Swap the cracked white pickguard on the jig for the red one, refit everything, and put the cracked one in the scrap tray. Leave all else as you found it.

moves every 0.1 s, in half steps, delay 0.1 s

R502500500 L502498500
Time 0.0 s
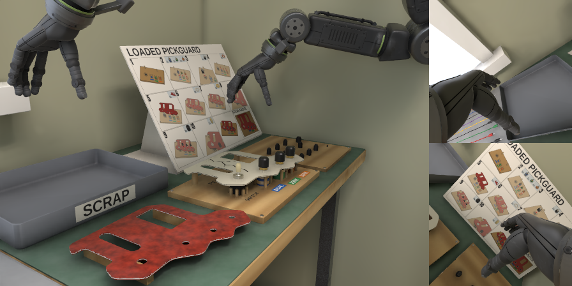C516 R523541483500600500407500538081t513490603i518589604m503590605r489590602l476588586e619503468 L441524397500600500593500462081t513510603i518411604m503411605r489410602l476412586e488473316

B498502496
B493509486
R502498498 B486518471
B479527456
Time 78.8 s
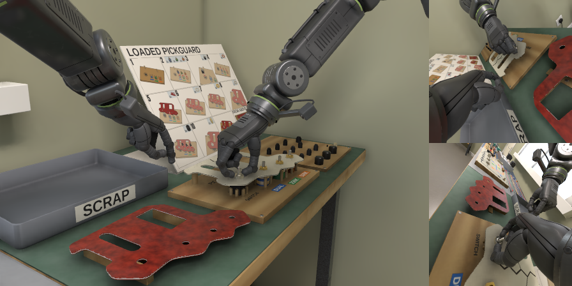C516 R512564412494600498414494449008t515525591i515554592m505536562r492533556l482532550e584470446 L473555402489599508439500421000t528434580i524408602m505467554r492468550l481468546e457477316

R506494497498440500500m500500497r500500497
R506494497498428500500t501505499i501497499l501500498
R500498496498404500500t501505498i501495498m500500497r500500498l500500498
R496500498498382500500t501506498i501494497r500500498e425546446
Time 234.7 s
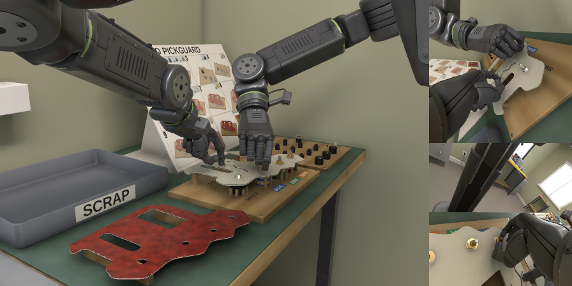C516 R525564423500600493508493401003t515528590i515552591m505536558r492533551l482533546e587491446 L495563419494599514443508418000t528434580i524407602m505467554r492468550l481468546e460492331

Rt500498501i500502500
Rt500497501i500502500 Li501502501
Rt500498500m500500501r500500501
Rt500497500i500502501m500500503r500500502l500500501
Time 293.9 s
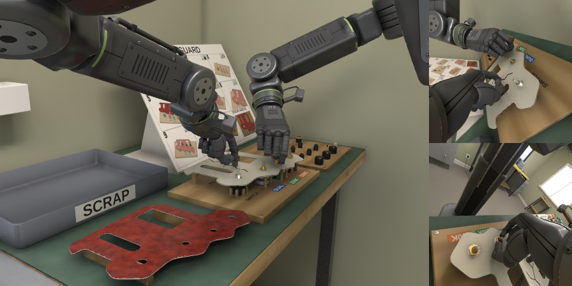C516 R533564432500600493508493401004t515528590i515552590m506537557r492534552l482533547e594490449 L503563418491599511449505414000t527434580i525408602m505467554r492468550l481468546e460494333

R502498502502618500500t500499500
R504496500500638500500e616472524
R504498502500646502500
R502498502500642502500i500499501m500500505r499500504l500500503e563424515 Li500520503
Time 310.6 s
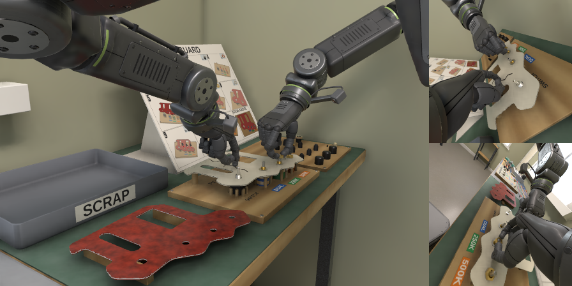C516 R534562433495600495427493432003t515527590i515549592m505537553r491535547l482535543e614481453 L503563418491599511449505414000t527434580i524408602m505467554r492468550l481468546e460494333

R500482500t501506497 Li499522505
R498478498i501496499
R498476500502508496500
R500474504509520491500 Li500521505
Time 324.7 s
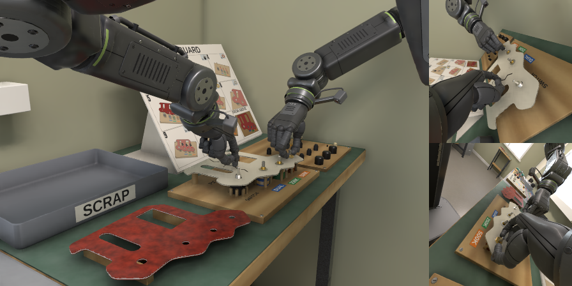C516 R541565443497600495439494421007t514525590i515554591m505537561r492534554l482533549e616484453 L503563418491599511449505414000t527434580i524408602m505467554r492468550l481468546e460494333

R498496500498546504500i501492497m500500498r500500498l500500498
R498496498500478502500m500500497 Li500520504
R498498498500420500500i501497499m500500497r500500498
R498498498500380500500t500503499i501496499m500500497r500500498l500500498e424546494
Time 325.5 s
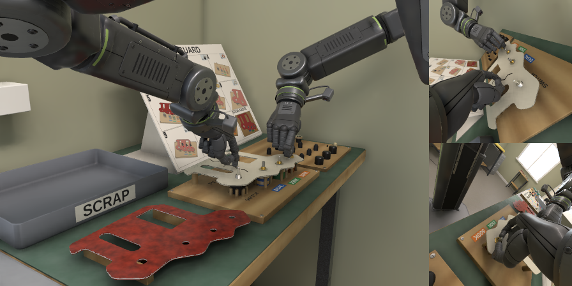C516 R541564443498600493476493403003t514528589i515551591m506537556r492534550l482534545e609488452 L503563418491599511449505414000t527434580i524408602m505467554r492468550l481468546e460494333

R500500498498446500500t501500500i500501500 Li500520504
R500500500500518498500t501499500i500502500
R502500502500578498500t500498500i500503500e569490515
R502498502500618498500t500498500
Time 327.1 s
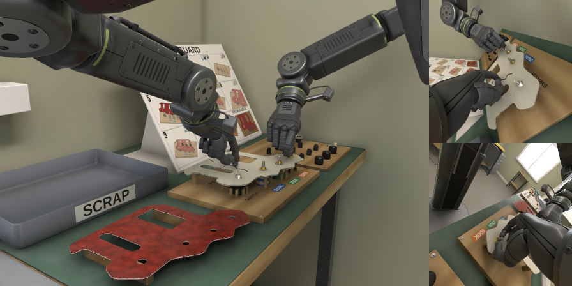C516 R541564443498600494476493403002t514529590i515551591m506537556r492534551l482533546e609487452 L503563418491599511449505414000t527434580i524408601m505467554r492468550l481468546e460494333

R500502498498446498500t501499500i499500500
R500500500500518498500t501498500i500502500
R502500502500576498500i500503500m500500501e565488515
R502498502500618500500t500498500
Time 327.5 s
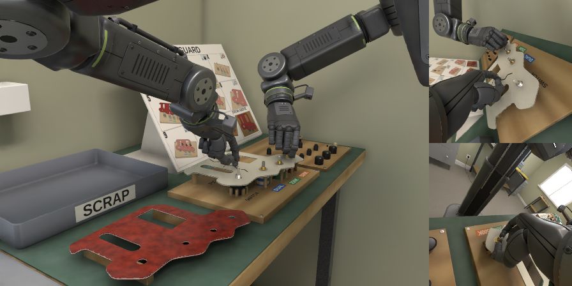C516 R541564443500600493501493400004t515527590i515552591m506537557r492534553l482533547e598488450 L503563418491599511449505414000t527434580i524408601m505467554r492468550l481468546e460494333

R504498502500638500500t500498500m500500502r500500501l500500501e625472517
R504498502500646500500m500500503r500500502 Li499522505
R502498502498642502500t500502501i500498501m500500504r499500503l500499503
R500498502498606504500t500501500i500499500
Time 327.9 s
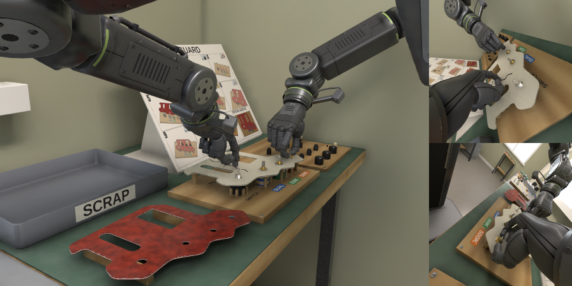C516 R541565443497600496436495423007t515525590i515554591m506536560r492533554l482533548e614484453 L503563418491599511449505414000t527434580i524408602m505467554r492468550l481468546e460494333

R498496500498556504500t500504499i500497499m500500501r500501500l500500501 Li500521505
R498498498498484502500t500507497i501494497m500500497r500500497l501500498
R498498498500424500500t500508496i501492496
R496498498500382500500i501494497r500500498l501500498e426548494
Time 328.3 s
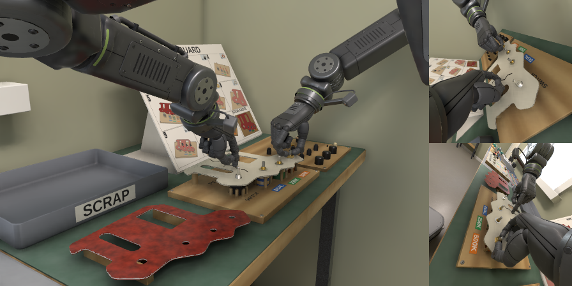C516 R541564443495600496419493442003t515528590i515551590m506536560r492534554l482533549e622481453 L503563418491599511449505414000t527434580i524408602m505467554r492468550l481468546e460494333

R496500498498362502500t500508497i501493497m500500497r500500498l501500498
R498500496498354502500r500500498e371528485 Li500520504
R498500496498360502500t500506498i501494498l500500499e368514478
R500500496498396500500t500502499i500498499m500500501r500500501
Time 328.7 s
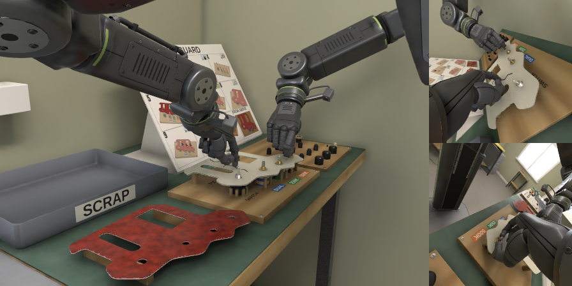C516 R541564443498600494476493403002t515529590i515552591m506537557r492533551l483533546e610488452 L503563418491599511449505414000t527434580i524408602m505467554r492468550l481468546e460494333

R500500498498446498500t501499500i500501500m500500502l500500501
R500500500500516498500t501498500e508494503
R502500502500576498500t500498500i500502500
R502498502500618500500e611482520
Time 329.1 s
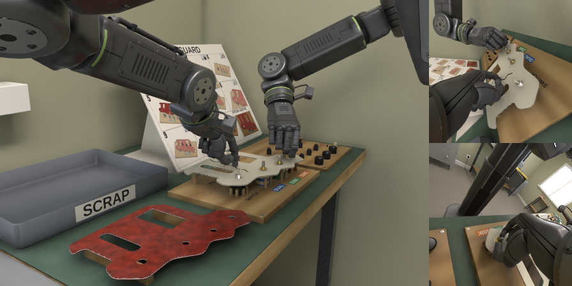C516 R541564443500600492505492400004t515528590i515552591m506536558r492533552l482533547e598488450 L503563418492599511449505414000t527434580i525408602m505467554r492468550l481468546e460494333

R504498502500638500500t500498500m500500502r500500501l500500501
R504498502500648500500i500501501m500500503r500500502e622466511
R502500502498642502500t500502501i500498501m500500503r500500503l500500503e598452506
R500498502498606504500t500501500i500499500l500500502
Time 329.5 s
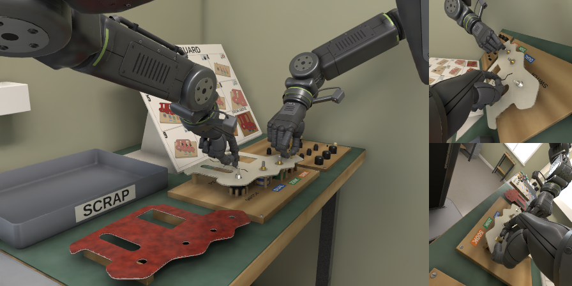C516 R541565443497600496436495423007t515526590i515554591m506536561r492533554l482533548e615485453 L503563418491599511449505414000t527434580i524408602m505467554r492468550l481468546e460494333

R500498500498556504500t500504499i500496499m499500500r500501500l500500501 Li499520503
R500498500498484502500t500508497i501493497m500500497r500500497l500500498
R498498498500424500500t500509496i501492496l501500498
R496498498500382500500t500507497i501494497m500500497l501500498e426544494
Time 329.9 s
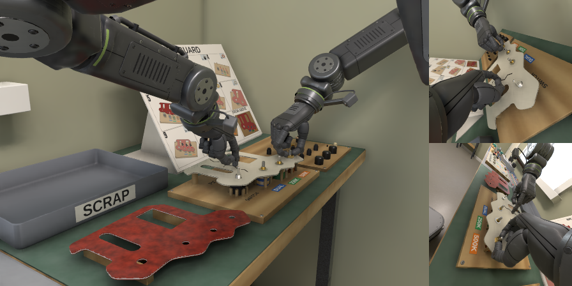C516 R541564443495600496419493442003t515528590i515551591m505536560r492534554l482533549e622481453 L503563418491599511449505414000t527434580i524408602m505467554r492468550l481468546e460494333

R496500498498362502500t501508496i502493496m500500497r500500498l501501498 Li500521504
R498500496498354502500t501508496r500500498e371528485
R498500496498358502500t501506497i501494497l500500499e366514478
R500500496498396500500t500502499i500498499m500500501r500500501l500499500
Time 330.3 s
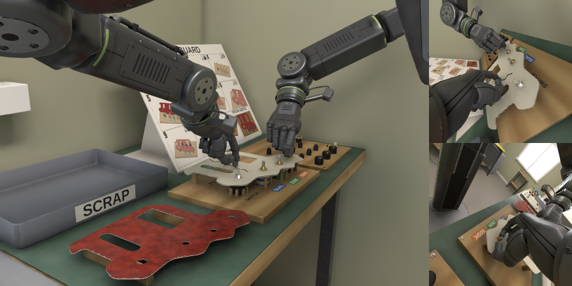C516 R541564443498600493476493403002t515529590i516552591m505536557r492533551l483533546e609487452 L503563418491599511449505414000t527434580i524408601m505467554r492468550l481468546e460494333

Rt500499500i499500500l500499501
R502500498500474498500t500498500i499502500
Rt500498500i499503500 Li499522505
Rt500497500i500503500
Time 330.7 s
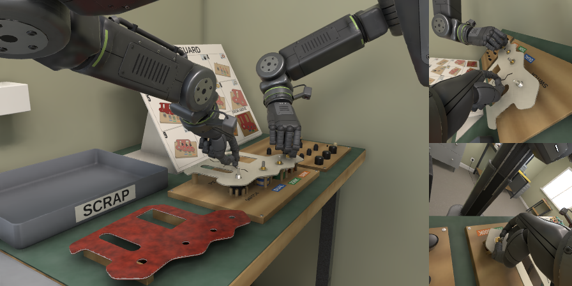C516 R541564443501600492511492401004t515528590i515553591m505536558r492533552l482532547e597488450 L503563418491599511449505414000t527434580i524408601m505467554r492468550l481468546e460494333

Rt500496500i500503500m500500502r500500501l500500501
Rt500496501i500502501m500500503r500500502 Li500521505
Rm500500503l500500501
R500500500500508500500t500500501m500500503r500500502l500500502
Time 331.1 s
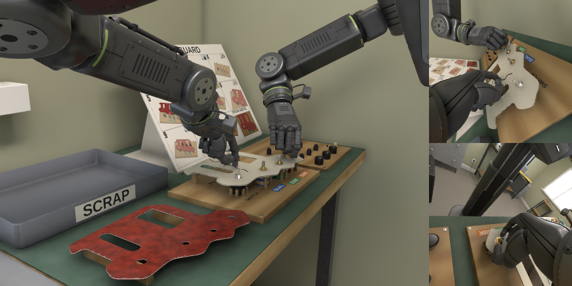C516 R541564443501600493511493401010t515523590i515556591m505536560r492533554l482532548e596488450 L503563418491599511449505414000t527434580i524408602m505467554r492468550l481468546e460494333

R500500502500544500500t500503499i500497499m500500501e535494510 Li500521504
R500500502500586500500t500501500i500499500m500500501 Li500520504
R500498502500620500500i500499500e606482521
R502498500500638500500
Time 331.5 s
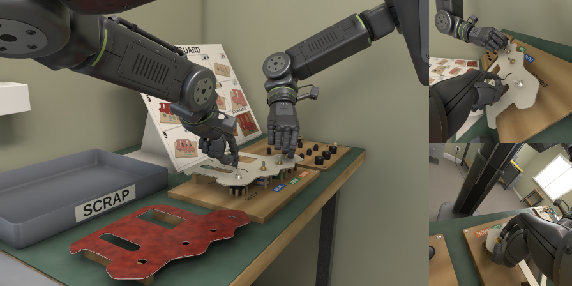C516 R541564443500600493487493401008t515525590i515555591m505536562r492533555l482532550e601487451 L503563418491599511449505414000t527434580i525408602m505467554r492468550l481468546e460494333

R502498502500646502500 Li499521504
R502500502498642502500t500502500i500498500
R500498502498606504500t500504500i500495500
R500498500496556504500
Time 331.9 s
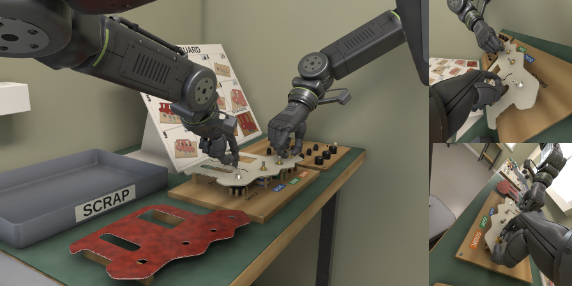C516 R541565443496600497423495436007t514525591i515554591m505536562r492533555l482532550e618483453 L503563418491599511449505414000t527434580i524408602m505467554r492468550l481468546e460494333

R498496498498484504500t500500499i500499499 Li500520504
R498498496500422502500t501503498i501497498m500500499r500501499l500501499
R498498496500380500500t501506497i501494497m500500497r500500498l501500498e420544496
R498500498498362500500t501504498i501496498r500500497l501500498
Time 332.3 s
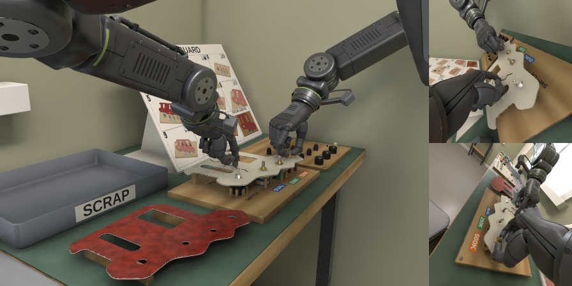C516 R541564443495600496428494431003t515527590i515551591m505536561r492534555l482533549e621483453 L503563418491599511449505414000t527434580i524408602m505467554r492468550l481468546e460494333

R498500498498354500500t500503499m500500497l500500498e369526484
R498502496498360502500i500497499l500500499e366514478 Li500519504
R500500496498396500500t500501500i500499500m500500501r500500501
R500500498498446500500t500499500i500501500l500500501
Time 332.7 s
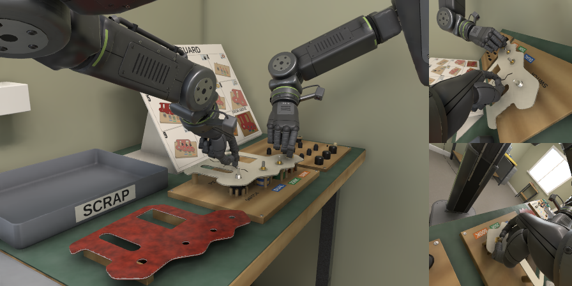C516 R541564443499600493485493401003t514528590i515551591m505536558r492533552l482533547e604488451 L503563418491599511449505414000t527434580i524408602m505467554r492468550l481468546e460494333

R500500500500516498500t500498500
R500500502500576498500t500498500i500502500e565490515
R502498502500618498500
R502498502500640500500i499502500m500500501r500500501l500500501e625474517
